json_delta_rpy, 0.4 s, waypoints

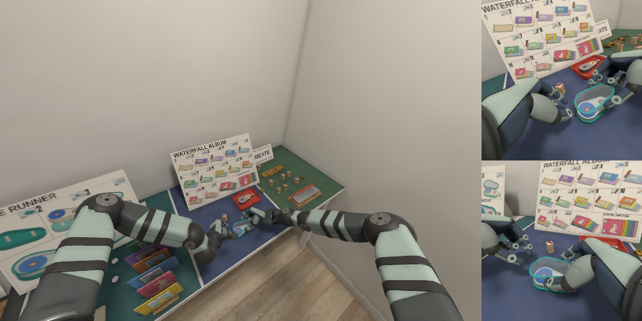R 517 9 50, -33 69 -65, 89 45 2, 25, tips 13 10 105, 12 57 106, 5 37 53, -8 36 47. L 480 71 57, 29 -50 -82, -87 -49 -1, 5, tips 13 -26 105, 13 -52 106, 5 -37 62, -8 -34 56. Base. Camera 141 4 707, 78 4 -63, 5 -100 0

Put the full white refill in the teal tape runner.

{"right": {"position": {"x": -1.3, "y": 2.0, "z": -7.6}, "rotation": {"roll": 0.3, "pitch": -0.6, "yaw": 1.2}, "grip": 0.13, "thumb": {"thumb_x": 0.6, "thumb_y": 13.9, "thumb_z": -1.6}, "index": {"index_x": 1.9, "index_y": -12.9, "index_z": -3.2}, "middle": {"middle_x": 0.0, "middle_y": -0.1, "middle_z": 0.2}, "ring": {"ring_x": 0.0, "ring_y": -0.1, "ring_z": 0.0}}, "left": {"position": {"x": 0.0, "y": -0.1, "z": 0.0}, "thumb": {"thumb_x": -0.1, "thumb_y": 0.2, "thumb_z": 0.0}, "index": {"index_x": -0.1, "index_y": -0.5, "index_z": -0.1}, "middle": {"middle_x": -0.9, "middle_y": 0.1, "middle_z": 0.1}, "ring": {"ring_x": 0.0, "ring_y": -0.3, "ring_z": 0.3}}}
